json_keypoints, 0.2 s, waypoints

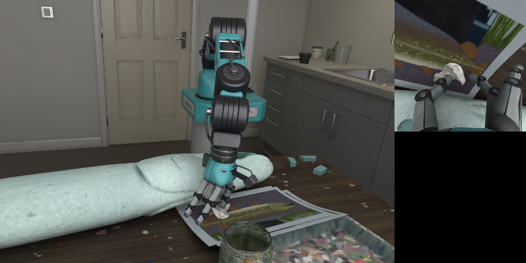R 641 -202 42, 0 -5 -100, 51 -86 4, 28, tips 0 -22 122, 19 84 110, 0 21 123, -19 80 114. Camera 1208 -435 455, -89 28 -35, 28 96 5
{"arm": {"points": [640.6, -196.2, 161.8, 628.7, -181.5, 40.9, 653.1, -223.0, 43.1], "thumb": [0.0, -21.8, 121.6], "index": [19.3, 84.2, 110.3], "middle": [0.0, 21.2, 123.3], "ring": [-19.3, 80.0, 113.8]}}

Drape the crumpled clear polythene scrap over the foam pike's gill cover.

{"arm": {"points": [641.0, -197.4, 146.8, 629.3, -182.7, 25.9, 653.8, -224.3, 28.1], "thumb": [0.0, -21.6, 121.6], "index": [19.3, 86.6, 108.0], "middle": [0.0, 21.6, 123.9], "ring": [-19.3, 83.6, 110.5]}}
